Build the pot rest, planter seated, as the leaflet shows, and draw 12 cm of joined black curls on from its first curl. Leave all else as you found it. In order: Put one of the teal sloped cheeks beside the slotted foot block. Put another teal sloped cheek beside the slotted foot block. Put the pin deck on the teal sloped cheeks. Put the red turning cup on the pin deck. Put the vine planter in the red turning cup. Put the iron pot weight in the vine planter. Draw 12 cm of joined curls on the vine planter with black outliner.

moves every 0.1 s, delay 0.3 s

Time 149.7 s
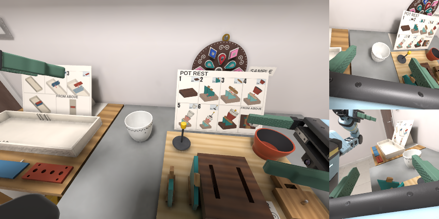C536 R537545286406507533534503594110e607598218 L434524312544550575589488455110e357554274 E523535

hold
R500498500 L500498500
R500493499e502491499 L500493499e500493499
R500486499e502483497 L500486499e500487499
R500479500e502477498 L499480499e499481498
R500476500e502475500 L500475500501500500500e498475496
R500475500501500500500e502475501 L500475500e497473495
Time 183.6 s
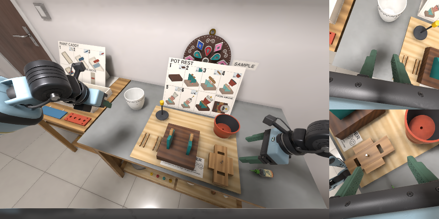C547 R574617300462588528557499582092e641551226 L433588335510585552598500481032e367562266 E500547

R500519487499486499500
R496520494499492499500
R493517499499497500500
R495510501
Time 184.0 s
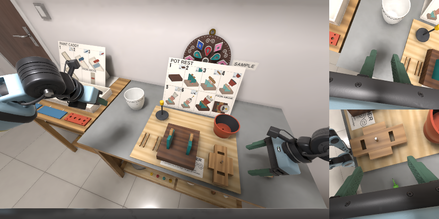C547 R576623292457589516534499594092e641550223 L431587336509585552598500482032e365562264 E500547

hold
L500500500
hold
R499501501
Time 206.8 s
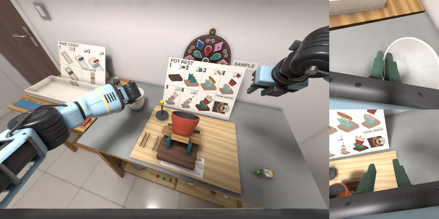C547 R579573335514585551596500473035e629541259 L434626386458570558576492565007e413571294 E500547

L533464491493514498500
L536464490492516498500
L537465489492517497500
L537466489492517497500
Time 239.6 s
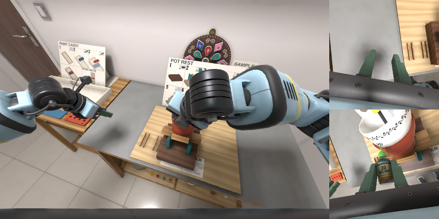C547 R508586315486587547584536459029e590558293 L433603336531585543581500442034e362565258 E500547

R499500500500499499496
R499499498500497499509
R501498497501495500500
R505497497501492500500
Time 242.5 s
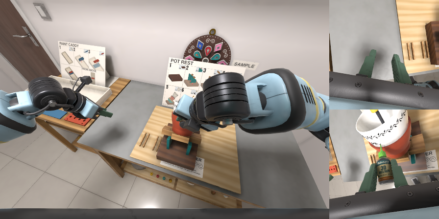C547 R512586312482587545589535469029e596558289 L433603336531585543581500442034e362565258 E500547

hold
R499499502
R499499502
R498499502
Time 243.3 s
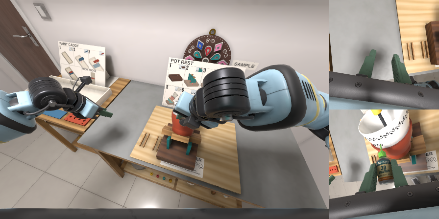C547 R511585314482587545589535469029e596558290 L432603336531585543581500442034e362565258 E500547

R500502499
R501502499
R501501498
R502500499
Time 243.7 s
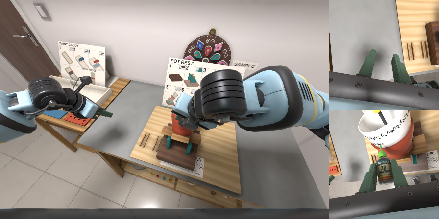C547 R511586313482587545589535469029e595557290 L432603336531585543581500442034e362565258 E500547

R502499500
R501498500
R500498501
hold
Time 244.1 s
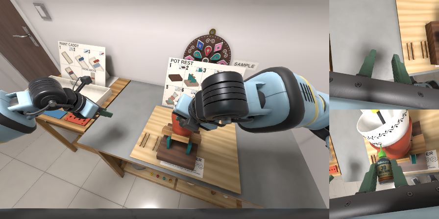C547 R511586313482587545589535469029e596557290 L433603336531585543581500442034e362565258 E500547

R499499500500499500509
R499498498500497500500
R501499496501494500500
R505501496501492499500
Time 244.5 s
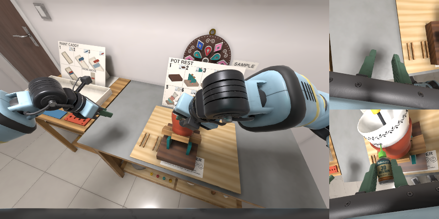C547 R511586313482587545589535469029e596557290 L433603336531585543581500442034e362565258 E500547

R506502497501493499500
R503501499500496500500
hold
hold
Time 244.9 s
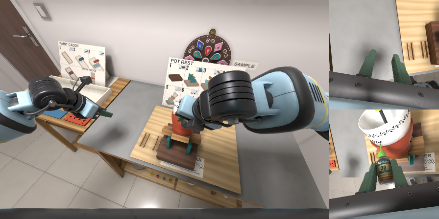C547 R513586312478587544591534478029e598557289 L433603336531585543581500442034e362565258 E500547

hold
R501500500500500500507
hold
hold
hold
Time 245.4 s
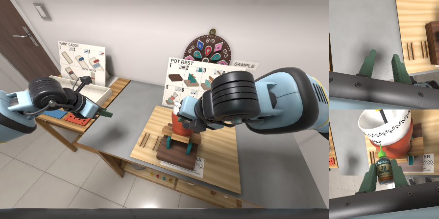C547 R513586312477587544592534480029e600557287 L432603336531585543581500442034e362565258 E500547

R500501501
R501502503
R502501503
R503499502
hold
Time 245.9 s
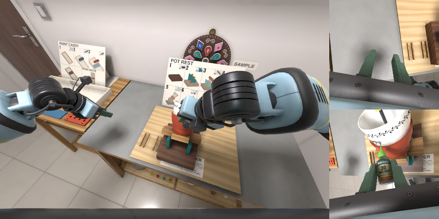C547 R513586312477587544592534480029e600558287 L432603336531585543581500442034e362565258 E500547

R502498501
R502498500
R503499500
R503499500
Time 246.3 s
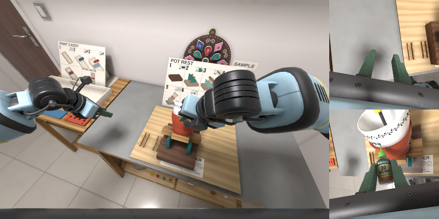C547 R514586313477587544592534480029e601558287 L432603336531585543581500442034e362565258 E500547

R503500500
R503500499
R502501499
R502502499
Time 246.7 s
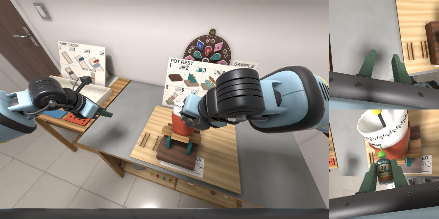C547 R515585313477587544592534480029e602557286 L433603336531585543581500442034e362565258 E500547

R501502499
R500502499
R499503499
R499503499
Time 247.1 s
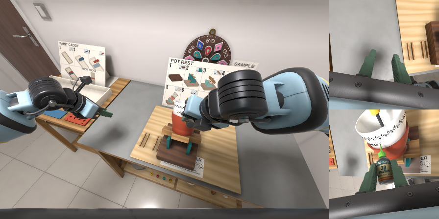C547 R516586312477587544592534480029e603557286 L433603336531585543581500442034e362565258 E500547

R499502499
R498502500
R497501500
R497500501
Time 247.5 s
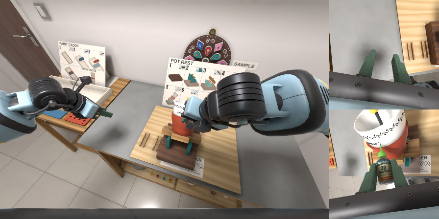C547 R516587312477587544592534480029e603558286 L432603336531585543581500442034e362565258 E500547

R498499502
R499498502
R500497502
R501497501
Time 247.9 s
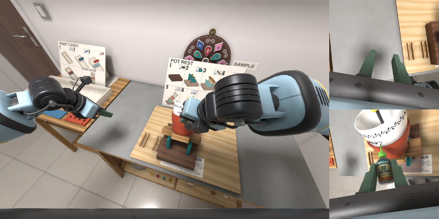C547 R515587312477587544592534480029e602558286 L432603336531585543581500442034e362565258 E500547

hold
R502499500
R502500499
R502501499
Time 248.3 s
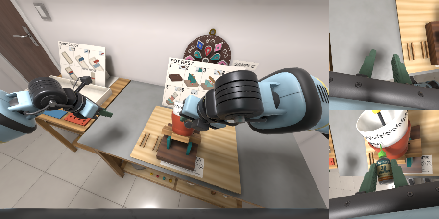C547 R515586312477587544592534480029e602558286 L433603336531585543581500442034e362565258 E500547

R501502499
hold
R499501500
R499500499500499500509
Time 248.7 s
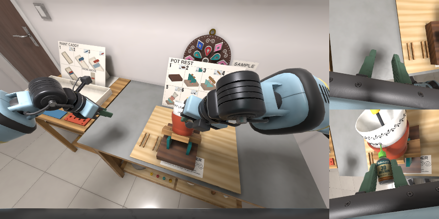C547 R515586312477587544592534480029e602558286 L433603336531585543581500442034e362565258 E500547

R499499497501497500500
R502498497501495499500
R506498499501492499500
R506498500501492499500
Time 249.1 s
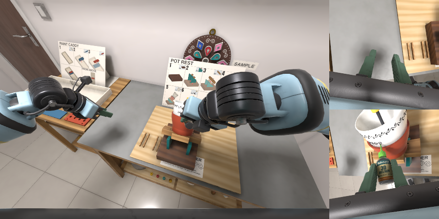C547 R515586312477587544592534481029e602558286 L433603336531585543581500442034e362565258 E500547

R504499500501496500500
hold
hold
R499500500500500500507
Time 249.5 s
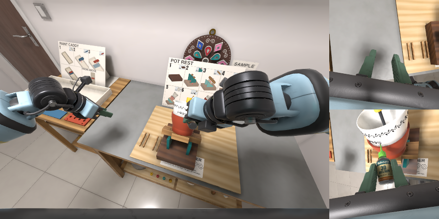C547 R517586311473586543594533491029e606558283 L432603336531585543581500442034e362565258 E500547

hold
hold
hold
R500500501
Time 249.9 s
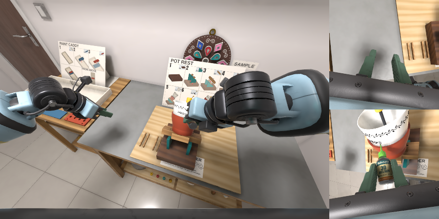C547 R517586311473586543594533492029e606558283 L432603336531585543581500442034e362565258 E500547

R501501502
R501502503
R502502502
R502502500
R501502499
R501503499
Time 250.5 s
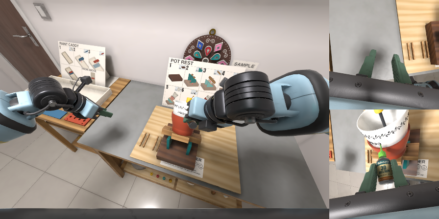C547 R517586312473586543594533492029e606558283 L432603336531585543581500442034e362565258 E500547

R502502499
R503502499
R503501499
hold
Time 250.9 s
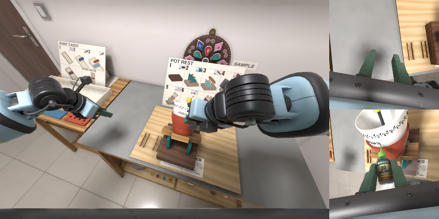C547 R518587311473586543594533492029e607559282 L433603336531585543581500442034e362565258 E500547

R502500500
R503499500
R502498501
R501498501
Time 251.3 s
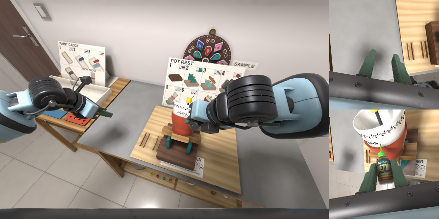C547 R519587311473586543594533492029e608559282 L433603336531585543581500442034e362565258 E500547

R501498501
R501498501
R500498502e500495501
R499498502
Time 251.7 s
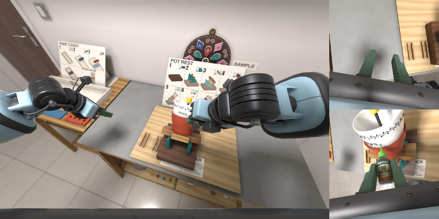C547 R520587311473586543594533492029e609559281 L433603336531585543581500442034e362565258 E500547

R498498501
R497499500
R497500500
R497501500
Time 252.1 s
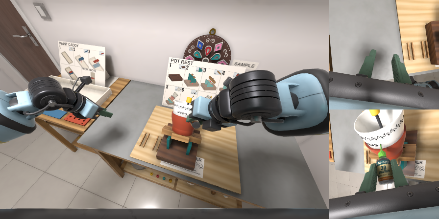C547 R520585312473586543594533492029e609557282 L433602336531585543581500442034e362565258 E500547

R498502499
R499502499
R500502499
R501502499
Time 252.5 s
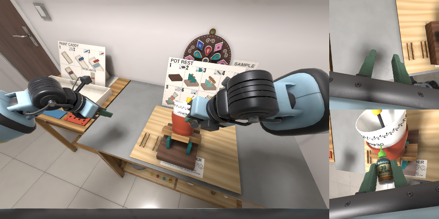C547 R518586312473586543594533492029e608557282 L432602336531585543581500442034e362565258 E500547

R502501499
R503500500
R502499501
R501498501
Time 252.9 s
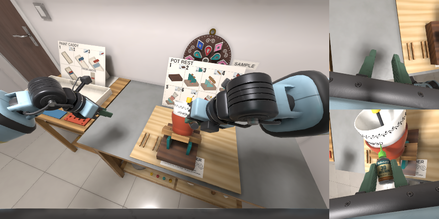C547 R519586311473586543594533492029e608558282 L432602336531585543581500442034e362565258 E500547

R500498501
R499499500500500500509
R499499498500498500500
R501499497501496499500
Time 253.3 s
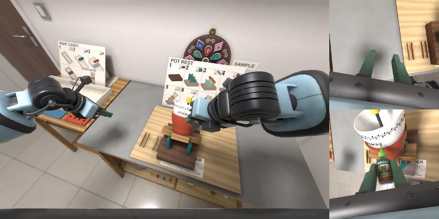C547 R519586312473586543594533492029e608557282 L432602336531585543581500442034e362565258 E500547

R504501497502493499500
R506503498502491499500
R505502499
hold
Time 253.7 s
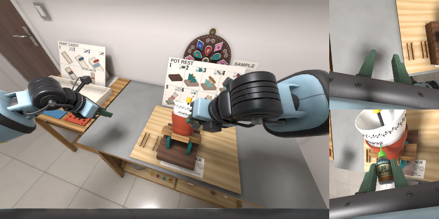C547 R519586311472586543594533496029e609557281 L433602336531585543581500442034e362565258 E500547

hold
hold
R500500500500499500507
hold
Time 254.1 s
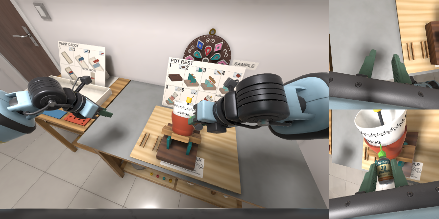C547 R521586311470586542595532503029e612558279 L432602336531585543581500442034e362565258 E500547

hold
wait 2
R500501502
R500502504
R501501503
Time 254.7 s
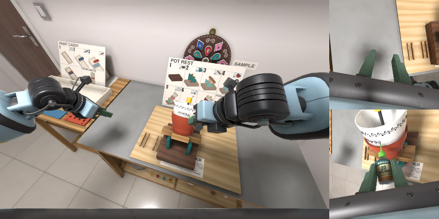C547 R521586311470586542595532504029e612558279 L432602336531585543581500442034e362565258 E500547

R502499501
R503498501
R502498501
R502498501
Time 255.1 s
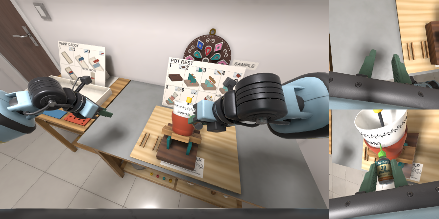C547 R521587312469586541595532504029e612558279 L433602336531585543581500442034e362565258 E500547

R503499501
R503500501
R503501500
R502501500
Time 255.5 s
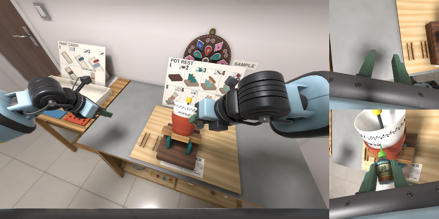C547 R523586312469586542595532504029e613557278 L433602336531585543581500442034e362565258 E500547

R502502500
R501503499
R501503499
R500502499
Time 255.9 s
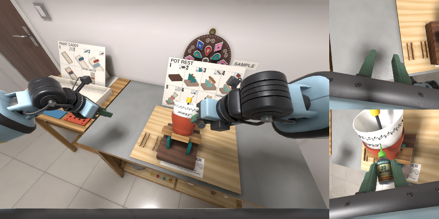C547 R523586312469586542595532504029e614558277 L432602336531585543581500442034e362565258 E500547

R499502499
R498502499
R498502499
R498501499
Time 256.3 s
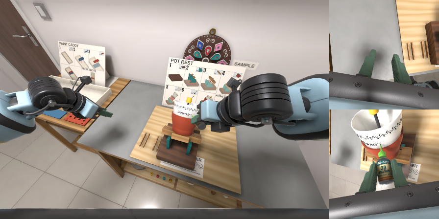C547 R524587312469586542595532504029e614558277 L432602336531585543581500442034e362565258 E500547

R497500500
R497498500
R498498501
R499498501
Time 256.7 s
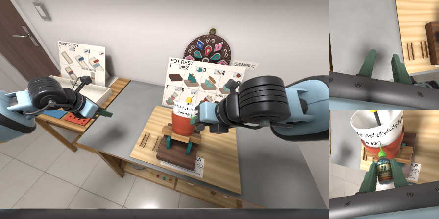C547 R523588311470586542595532504029e614559277 L432602336531585543581500442034e362565258 E500547

R500498501
R501498501
R502498501
R503499501
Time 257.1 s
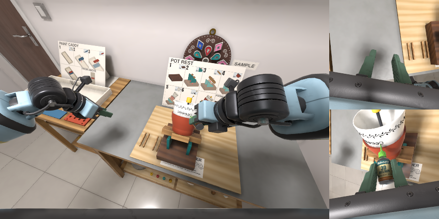C547 R522587311470586542595532504029e613558278 L433602336531585543581500442034e362565258 E500547

R503501500
R501502499
R499502499
hold
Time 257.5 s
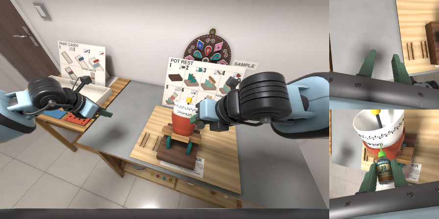C547 R523586312470586542595532503029e613558277 L433602336531585543581500442034e362565258 E500547

R499500499500500500509
R500499498501499500500
R502499497501496500500
R505499499502493499500
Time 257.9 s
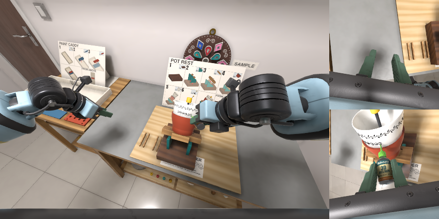C547 R523587311470586542595532503029e614558277 L433602336531585543581500442034e362565258 E500547

R507499501503492499500
R505500501502494500500
hold
hold
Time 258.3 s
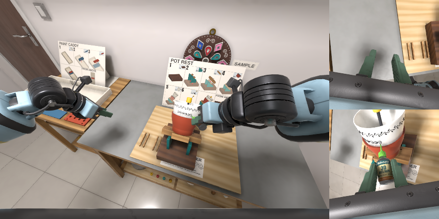C547 R524587311467585542594531511029e615558276 L433602336531585543581500442034e362565258 E500547

hold
R500499500500500500507
hold
hold
hold
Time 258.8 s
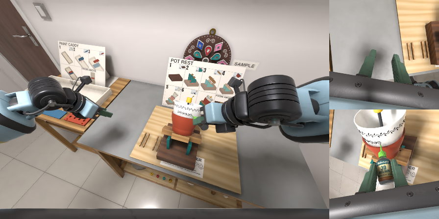C547 R525587311466584541594531515029e617558274 L433602336531585543581500442034e362565258 E500547

R500501502
R500502504e500497500
R500502503
R501502501
R501503499
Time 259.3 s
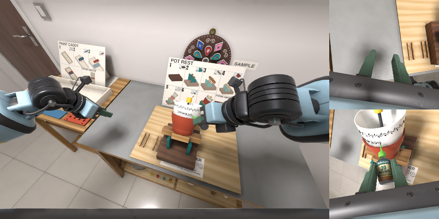C547 R525587311466584541594531515029e617558274 L432602336531585543581500442034e362565258 E500547

R501503499
R501502500
R502501500
R502501500
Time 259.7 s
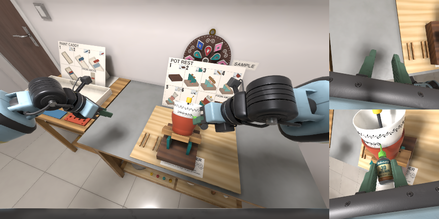C547 R525588312466584541594531515029e618558273 L432603336531585543581500442034e362565258 E500547

R502501500
R503501500
R503500501
R502499501
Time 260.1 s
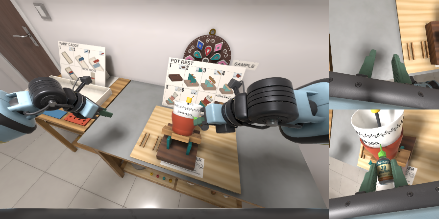C547 R526589312466584541594531515029e618558273 L433603336531585543581500442034e362565258 E500547

R502499502
R502498502
R501498501
R500498501
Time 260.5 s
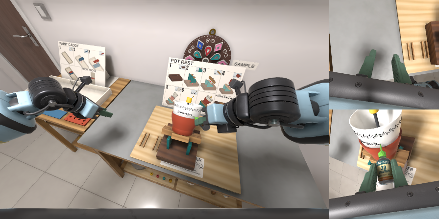C547 R527589312466584541594531515029e619558272 L432603336531585543581500442034e362565258 E500547

R499498501
R498498501
R497498500
R497499500
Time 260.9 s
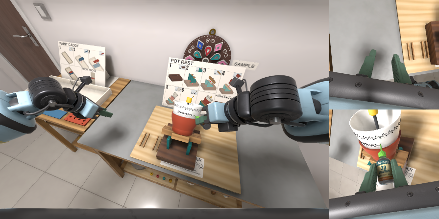C547 R528588313466584541594531515029e619558271 L432603336531585543581500442034e362565258 E500547

R498500499
R498501499
R498502499
R499502499
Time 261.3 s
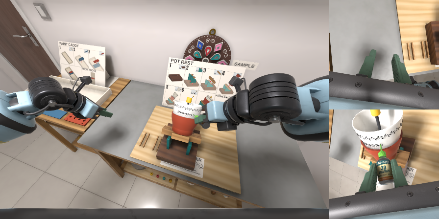C547 R527587313466584541594531515029e619558273 L432603336531585543581500442034e362565258 E500547

R501502499
R502502499
R502501500
R502500501
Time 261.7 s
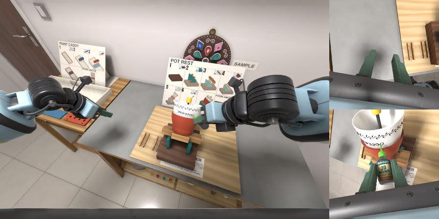C547 R526588312466584541594531515029e618558273 L432603336531585543581500442034e362565258 E500547

R502499501
R500498501
hold
R500499499500499500509
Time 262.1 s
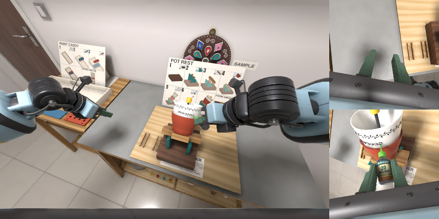C547 R527588312466584541594531515029e619558272 L432603336531585543581500442034e362565258 E500547

R501499497501498499500
R503500497502495499500
R506503499503492499500
R506504500503493500500
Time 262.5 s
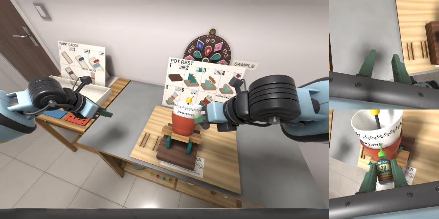C547 R527588312465584541594531516029e619558272 L433603336531585543581500442034e362565258 E500547

hold
R500500500500499500500
hold
R500500501
